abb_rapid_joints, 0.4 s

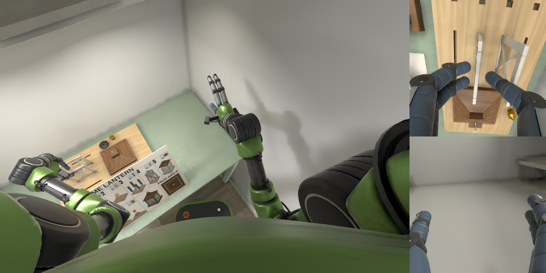R joints -15 -14 140 0 -80 0, 529 -100 445, 96 25 -8, 7 2 100, 126, tips 0 -75 146, 12 74 147, -12 74 147. L joints 55 8 91 20 -65 148, 391 611 163, 0 0 -100, 89 45 0, 20, tips 0 19 145, 12 -18 147, -12 -18 146. Torso joints 793. Base. Head -8 64. Camera 94 -7 977, 43 -6 -90, -14 -99 0
T_ROB_R: MoveAbsJ [-15.1,-13.9,140.0,-0.3,-80.4,0.3], vmax, fine, tool0;
T_ROB_R: g_MoveTo 126.1;
T_ROB_R: Set_thumb [0.0,-74.9,145.6];
T_ROB_R: Set_index [11.5,73.7,146.7];
T_ROB_R: Set_middle [-11.5,73.7,146.7];
T_ROB_L: MoveAbsJ [55.4,8.3,91.1,20.0,-64.5,148.4], vmax, fine, tool0;
T_ROB_L: g_MoveTo 19.8;
T_ROB_L: Set_thumb [0.0,19.1,145.0];
T_ROB_L: Set_index [11.5,-17.7,146.8];
T_ROB_L: Set_middle [-11.5,-17.9,146.5];
Set_torso [792.5];
Set_base [0.0,0.0,0.0];
Set_head [-7.9,64.0];

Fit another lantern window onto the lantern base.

T_ROB_R: Set_thumb [0.0,-74.8,145.6];
T_ROB_R: Set_index [11.5,73.6,146.8];
T_ROB_R: Set_middle [-11.5,73.6,146.8];
T_ROB_L: MoveAbsJ [55.4,8.1,88.7,20.5,-62.0,147.3], vmax, fine, tool0;
T_ROB_L: g_MoveTo 19.9;
T_ROB_L: Set_index [11.5,-17.8,146.7];
T_ROB_L: Set_middle [-11.5,-17.3,146.4];
Set_base [0.0,-0.1,0.0];
Set_head [-7.9,63.9];
